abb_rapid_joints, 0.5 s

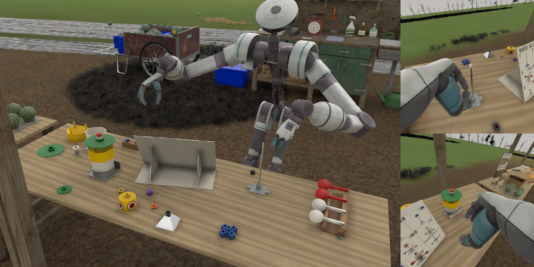R joints 58 57 -23 111 40 -90 79, 746 -421 341, 26 27 -93, 70 -71 -1, 50, tips 21 23 153, 30 93 154, 6 93 154. L joints 30 54 -9 126 46 -73 61, 627 294 230, 11 -42 -90, -96 -27 1, 0, tips 24 -46 133, 27 -70 136, 9 -54 93. Torso joints 508. Base. Camera 2101 914 1085, -72 -52 -45, -59 81 1
T_ROB_R: MoveAbsJ [58.2,56.9,-22.6,111.2,39.6,-89.5,79.2], vmax, fine, tool0;
T_ROB_R: g_MoveTo 50.1;
T_ROB_R: Set_thumb [21.1,22.8,152.8];
T_ROB_R: Set_index [29.7,93.2,154.4];
T_ROB_R: Set_middle [6.0,93.4,154.0];
T_ROB_L: MoveAbsJ [30.3,54.0,-9.0,126.2,46.4,-72.9,60.5], vmax, fine, tool0;
T_ROB_L: g_MoveTo 0.0;
T_ROB_L: Set_thumb [24.0,-45.8,133.5];
T_ROB_L: Set_index [27.1,-70.4,135.6];
T_ROB_L: Set_middle [8.9,-54.5,92.7];
Set_torso [507.6];
Set_base [0.0,0.0,0.0];

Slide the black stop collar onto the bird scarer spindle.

T_ROB_R: g_MoveTo 50.3;
T_ROB_R: Set_thumb [21.0,22.7,152.8];
T_ROB_R: Set_index [29.7,93.5,154.4];
T_ROB_R: Set_middle [6.0,93.8,154.3];
T_ROB_L: MoveAbsJ [32.9,52.4,-12.3,130.2,46.7,-75.3,60.3], vmax, fine, tool0;
T_ROB_L: g_MoveTo 20.0;
T_ROB_L: Set_thumb [23.9,-30.0,133.4];
T_ROB_L: Set_index [25.5,-86.2,135.4];
T_ROB_L: Set_middle [8.8,-54.5,92.8];
Set_base [0.1,0.0,0.0];
